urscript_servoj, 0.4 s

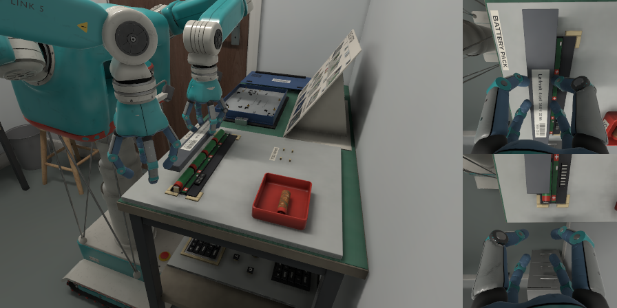R joints 122 87 -114 122 109 -73 93, 393 -333 110, 1 0 -100, 73 -69 1, 50, tips 0 -32 123, 32 0 123, 0 32 123, -32 0 123. L joints 114 17 -89 87 -71 75 136, 381 -73 72, 0 1 -100, 69 73 0, 47, tips 0 32 123, 29 0 122, 0 -29 122, -32 0 123. Torso joints 322. Base. Camera 659 -661 385, -28 81 -52, 94 34 3
servoj([2.1230, 1.5187, -1.9841, 2.1290, 1.9057, -1.2782, 1.6251]) # right
rq_move(154) # right
set_thumb([0.000, -0.032, 0.123]) # right
set_index([0.032, 0.000, 0.123]) # right
set_middle([0.000, 0.032, 0.123]) # right
set_ring([-0.032, 0.000, 0.123]) # right
servoj([1.9881, 0.2917, -1.5467, 1.5207, -1.2319, 1.3134, 2.3749]) # left
rq_move(160) # left
set_thumb([0.000, 0.032, 0.123]) # left
set_index([0.029, 0.000, 0.122]) # left
set_middle([0.000, -0.029, 0.122]) # left
set_ring([-0.032, 0.000, 0.123]) # left
set_torso([0.322])
set_base([0.000, 0.000, 0.0000])

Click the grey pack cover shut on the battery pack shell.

servoj([2.1182, 1.5627, -1.9852, 2.1181, 1.8975, -1.3032, 1.5784]) # right
servoj([1.9685, 0.2096, -1.5541, 1.3529, -1.2348, 1.3297, 2.2900]) # left
rq_move(191) # left
set_thumb([-0.001, 0.000, 0.107]) # left
set_index([-0.005, 0.010, 0.101]) # left
set_middle([-0.011, 0.004, 0.103]) # left
set_ring([0.012, 0.009, 0.094]) # left
